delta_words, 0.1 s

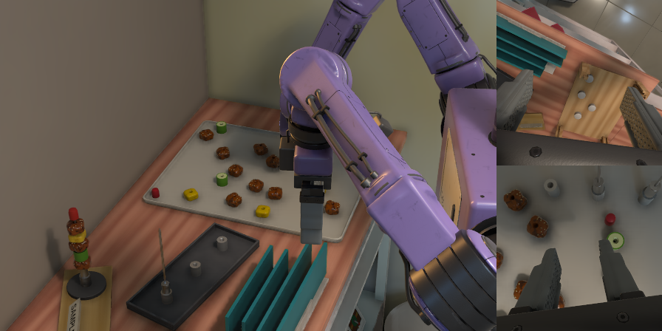R 97 979 1538, 4 84 54, 100 0 -7, 42. L 73 687 903, 0 100 0, -11 0 -99, 94. Base. Camera 1089, -1 56 83, 100 3 0

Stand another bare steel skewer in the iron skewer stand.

R right 32 down 8 away 64 tipaway 1 cw 9 L right 0 tipaway 0
